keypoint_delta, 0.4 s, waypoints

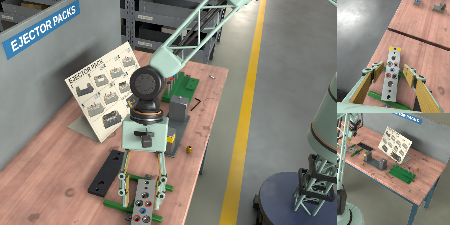R -34 730 508, -2 91 -42, -100 0 6, 78. Camera 821, 4 63 78, 100 -6 0

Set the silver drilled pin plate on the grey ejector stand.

R505546501498500499498499499
